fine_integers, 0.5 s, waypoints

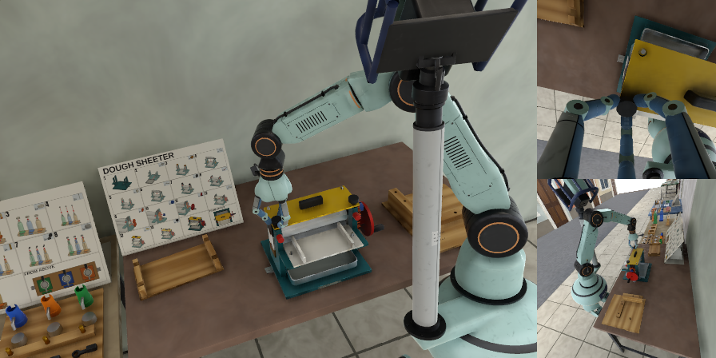R 268 424 225, 1 1 -100, -27 -96 -1, 23, tips 0 -19 146, 17 10 146, -17 10 146. Base. Camera -596 655 978, 80 -21 -57, -31 -95 -10
26773,42382,22470,-31052,4226,-92,2303,0,-1926,14576,1701,1001,14578,-1687,988,14614,0,0,0

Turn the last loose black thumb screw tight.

26771,42398,22649,-31051,4134,-108,3448,0,-2466,14642,2137,1283,14647,-2119,1279,14682,-50,23,0
